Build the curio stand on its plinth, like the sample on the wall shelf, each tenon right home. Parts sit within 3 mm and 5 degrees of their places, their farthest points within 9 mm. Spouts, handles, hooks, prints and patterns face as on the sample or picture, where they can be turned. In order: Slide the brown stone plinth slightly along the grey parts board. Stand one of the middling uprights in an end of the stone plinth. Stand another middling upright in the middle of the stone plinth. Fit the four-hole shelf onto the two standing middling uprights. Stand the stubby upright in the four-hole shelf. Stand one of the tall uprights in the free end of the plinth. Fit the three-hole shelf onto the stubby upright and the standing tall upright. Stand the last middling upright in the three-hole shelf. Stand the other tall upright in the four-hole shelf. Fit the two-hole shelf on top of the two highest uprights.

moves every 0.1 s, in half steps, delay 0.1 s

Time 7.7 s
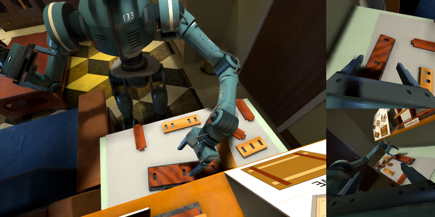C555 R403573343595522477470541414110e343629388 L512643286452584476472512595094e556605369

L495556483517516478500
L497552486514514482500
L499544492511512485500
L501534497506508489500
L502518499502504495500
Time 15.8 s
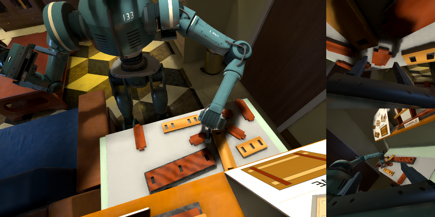C555 R403573343595522477470541414110e343629388 L553668345527584547413500550072e569597383

L500518500
hold
hold
hold
L500484500
L499470498
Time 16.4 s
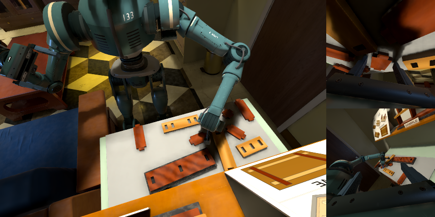C555 R403573343595522477470541414110e343629388 L553669345527584547413500550072e569598383

L498462490500496500500
L496464480500490500500
L494478468500484500500e489490472
L492494458500482500500e482490460
L491500454500480500500
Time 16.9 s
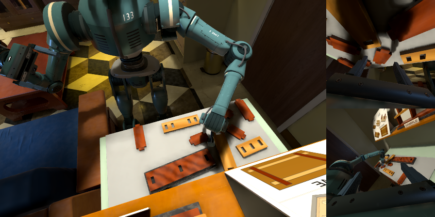C555 R403573343595522477470541414110e343629388 L551662339521584549409500540072e567595377

L491500456500480500500
L493500466500486500500
L497500475500490500500e485496478
L499500486
hold
